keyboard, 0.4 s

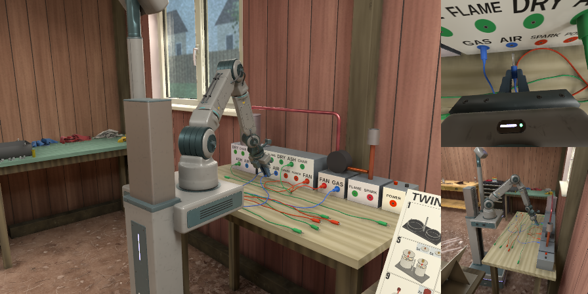R 228 474 1671, 40 86 32, 64 -1 -77, 12. Base. Camera 522, 0 19 98, 100 2 0

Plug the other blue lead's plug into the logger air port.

> d19 w17 x4
